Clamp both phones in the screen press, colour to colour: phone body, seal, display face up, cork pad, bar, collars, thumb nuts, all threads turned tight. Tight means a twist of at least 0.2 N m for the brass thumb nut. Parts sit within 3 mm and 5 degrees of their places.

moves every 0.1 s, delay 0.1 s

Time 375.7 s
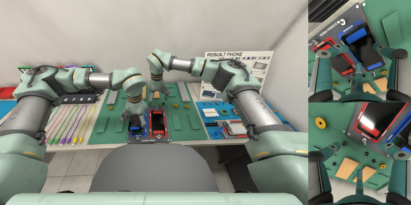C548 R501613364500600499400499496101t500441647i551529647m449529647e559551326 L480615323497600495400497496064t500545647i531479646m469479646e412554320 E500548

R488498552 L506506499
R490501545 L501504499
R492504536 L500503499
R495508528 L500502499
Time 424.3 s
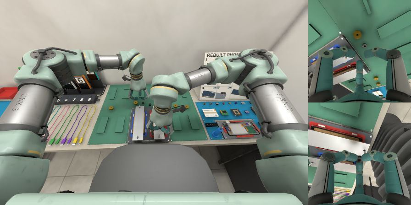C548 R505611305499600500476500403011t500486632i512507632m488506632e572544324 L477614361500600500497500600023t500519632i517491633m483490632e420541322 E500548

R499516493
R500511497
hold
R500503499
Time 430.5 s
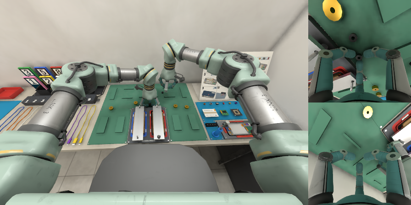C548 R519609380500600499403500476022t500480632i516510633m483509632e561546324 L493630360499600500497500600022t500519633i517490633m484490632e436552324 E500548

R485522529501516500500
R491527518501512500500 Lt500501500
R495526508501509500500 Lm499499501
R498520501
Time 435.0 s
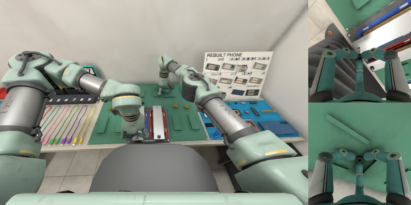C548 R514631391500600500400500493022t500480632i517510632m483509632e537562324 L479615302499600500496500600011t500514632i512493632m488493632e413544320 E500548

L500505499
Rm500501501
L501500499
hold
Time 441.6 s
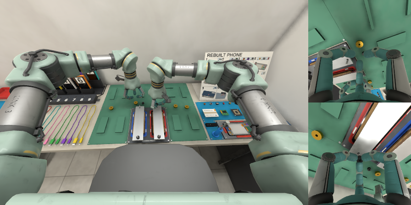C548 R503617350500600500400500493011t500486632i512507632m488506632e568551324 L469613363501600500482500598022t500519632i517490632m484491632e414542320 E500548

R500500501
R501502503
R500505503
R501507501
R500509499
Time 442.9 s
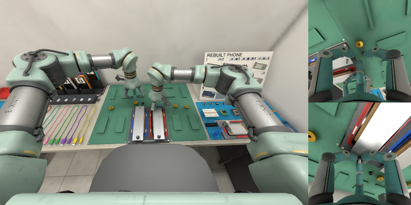C548 R503623351500600500400500493011t500486632i512507632m488506632e568555325 L469613364501600500482500598022t500519632i517490632m484491632e414542320 E500548

Rt500501500i499499500m501499500
R501499499t500499500i501500500m499500500
Rt500498500i502501500m498501500
Rt500496499i503502499m497502499
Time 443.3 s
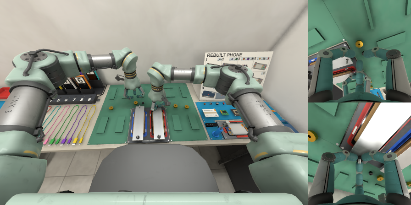C548 R503623351500600500400500493013t500485632i513507633m487506633e568555325 L469613364501600500482500598022t500519632i517490632m484491632e414542320 E500548

Ri503502499m497502499
Rt500497500i503502500m497502500
hold
R500497499t500499501m499502501
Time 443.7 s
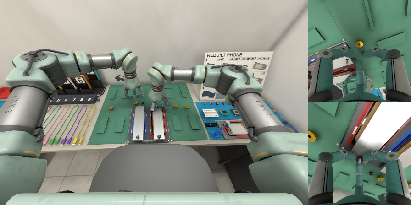C548 R503623351500600500400500493021t500481632i516509632m484508632e568555325 L469613363501600500482500598022t500519632i517490632m484491632e414542320 E500548

R500491499
R500484499
R500480499
R501481498
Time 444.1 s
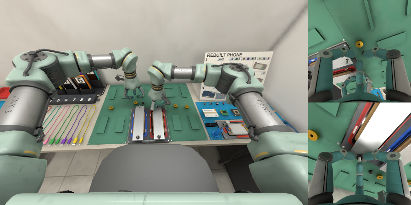C548 R503620351500600500400500493022t500480633i517509632m484510633e568553325 L469613363501600500482500598022t500519632i517490632m484491632e414542320 E500548

R501487498
hold
R500496499
hold
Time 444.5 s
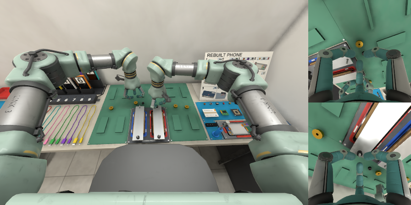C548 R503617351500600500400500493022t500480633i517509632m484510633e568551325 L469613364501600500482500598022t500519632i517490632m484491632e414542320 E500548

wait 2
Rt500498502i502502502m497501502
Rt500485511i513508511m486508511
Rt500467516i533519517m467519517
Rt500452512i547527512m454527511
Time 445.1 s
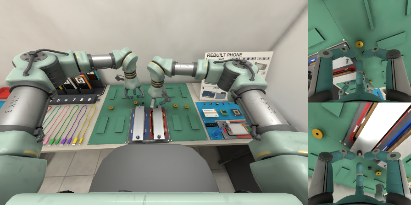C548 R503616351500600500400500493039t500472640i524514639m476514640e568550325 L469613363501600500482500598022t500519632i517490632m484491632e414542320 E500548

Rt500455503i541524503m459524502
Rt500469498m475515497
hold
hold
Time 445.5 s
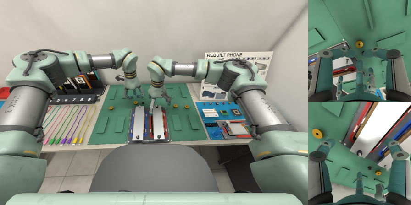C548 R503616351500600500400500493142t500421647i569540647m431540647e568551325 L469613363501600500482500598022t500519632i517490632m484491632e414542320 E500548

hold
R504494499500489500500t500512500i493496500m507495500
R508489500500477500500t500513500i490494500m510494500 L501499499
R515486500500460500500t500511500i490494500m510494500 L507501499
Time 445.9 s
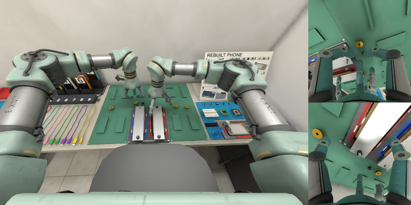C548 R503616351500600500401500488136t500425647i566538647m433539647e569549324 L469613364501600500482500598022t500519632i517490632m484491632e414542320 E500548

R520488501500448500500t500507499i491495499m509495499 L514503499500500501500
R525491501500440500500t500505500i491494500m510494500 L525508500
R527494501500436500500t500505500i490494500m510494500 L532513501
R528496501500435500500t500506500i490494500m510494500 L529516501
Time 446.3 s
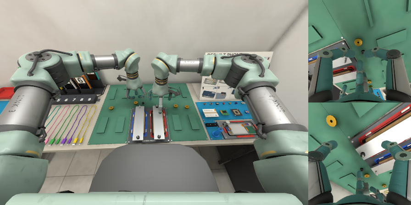C548 R510613351500600500422500437111t500435647i554531647m446531647e574544323 L474615364500600500482500598022t500519632i517490632m484491632e420544322 E500548

R528498501500435500500t500507500i490494500m510494500 L521517500
R527498502500435500500t500508500i490494500m510494500 L510513499
R527498501500435500500t500508500i490494500m510494500 L504510498500501500500
R527498501500434500500t500508500i490494500m510494500 L500505499
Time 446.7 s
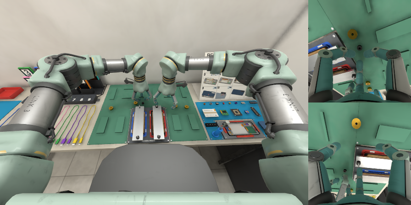C548 R520611351500600500482500402087t500443647i542524647m458524647e582539319 L482620363500600500483500598022t500519632i517490632m484491632e426546323 E500548

R527499501501434500500t500508500i489494500m510494500 L500503499
R527499501501434500500t500508500i489494500m511494500
R527499501501435499500t500511500i489494500m511494500
R527498501500435499500t500512500i495497500m505497500
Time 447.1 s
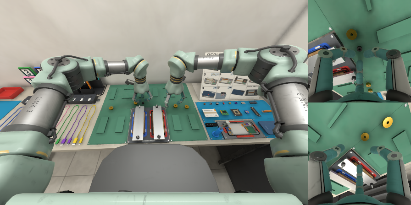C548 R527612353500600500552501414061t500453647i530517647m470517647e587537318 L480622364500600500483500599022t500519632i517490632m484491632e425548323 E500548

R527498502500435499500t500512500i495497500m505497500
R527498501500434500500t500513500m503498500
R527499501500434500500t500502499i495497499m505497499
R527499501500434500500t500504498i492495497m509495497
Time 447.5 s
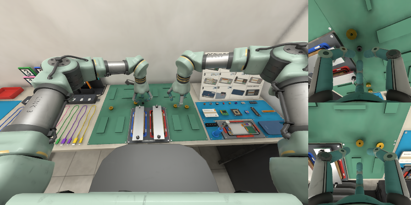C548 R535612353500600500595500470042t500469647i524514647m476514647e593534315 L480622364500600500483500599022t500519632i517490632m484491632e425548323 E500548

R527500501500435499500t500502500i499499500m501499500
R527501501500435499500t500506499i497498499m503498499
R526503501500436499500t500506499i496498499m503498499
R522507501500444500500t500499501i502502501m498502501
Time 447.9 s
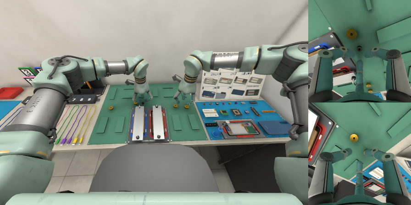C548 R544613354500600500592500540033t500472646i520511646m480511646e597533312 L480622364500600500483500599022t500519632i517490632m484491632e424548323 E500548

R518510501500455500500t500500501i504503501m496503501
R512511500500472500500t500499501
R506510500
R502507499500495500500
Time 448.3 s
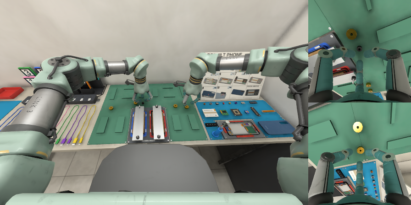C548 R550616355500600500563500577037t500473646i522513646m477513646e600534310 L480622364500600500483500599022t500519632i517490632m484491632e424548323 E500548

hold
R499501499
hold
R499499499
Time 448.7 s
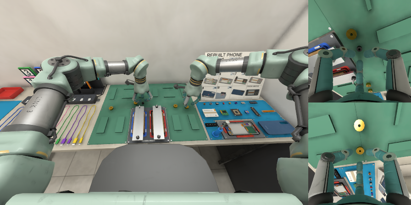C548 R550618355500600500562500579038t500473646i523513646m477514646e600535310 L480622364500600500483500599022t500519632i517490632m484491632e424548323 E500548

hold
hold
hold
hold
L498499499
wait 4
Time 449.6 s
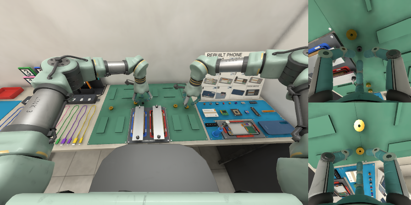C548 R550618355500600500562500579038t500473646i523513646m477514646e600535311 L480622364500600500483500599022t500519632i517490632m484491632e424548323 E500548

R501504499 L499505498
R503510499 L498511498500499500500
R503518499 L498519498
R502522500 L498523499
R500521499 L499520499
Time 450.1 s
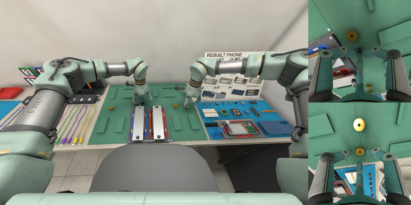C548 R551621355500600500562500579038t500473646i523513646m477514646e600538311 L480626364500600500482500598022t500519632i517490632m484491632e424551323 E500548

R499515499 L499515499
R499508499 L500507499
hold
L500500498
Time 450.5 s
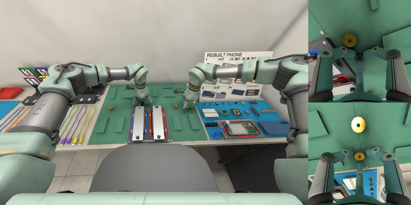C548 R553626354500600500562500578038t500473646i523513646m477514646e601539310 L481630363500600500483500598022t500519632i517490632m484491632e426553323 E500548

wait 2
Lm499499501
Lt500496501i497502501m503501501
Li496502500m504502500
Lt500496500i496502500m504502500
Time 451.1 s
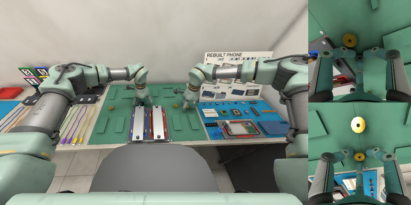C548 R551627355500600500562500579038t500473646i523513646m477514646e600540312 L480631364500600500482500598018t500516633i515491633m486492633e425554323 E500548

Lt500496500i496502500m504503500
Lt500496500i496502500m504502500
Lt500501500i499500500m500501500
Lt500499498i497502497m503502497
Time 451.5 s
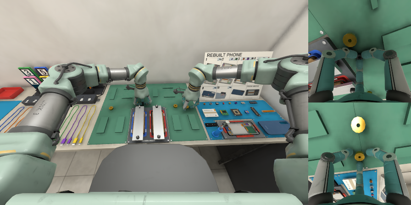C548 R551627355500600500562500579038t500473646i523513646m477514646e600540312 L480631364500600500482500598012t500514633i513493633m488493633e425554324 E500548

Lt500498497i496503496m504502496
L499498499i496502497m504502497
L499491499t500497499i496502498m504502498
L499481498
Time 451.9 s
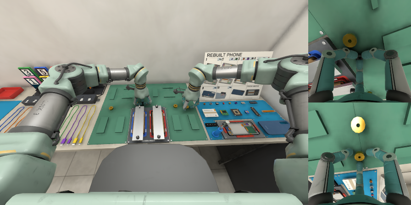C548 R551627355500600500562500579038t500473646i523513646m477514646e600540312 L479631364500600500482500598011t500514632i512493632m489493631e425554323 E500548

L499464497
L499450494
L497445487
L495450477
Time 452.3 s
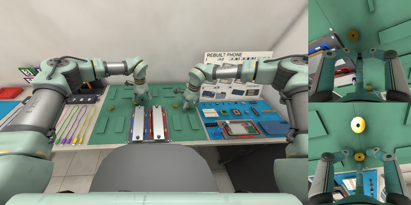C548 R553626354500600500562500578038t500473646i523513646m477514646e601539310 L481617362500600500483500598011t500514632i512493632m489493632e424544322 E500548

L493468467
L492486461
L493505465
L494516474
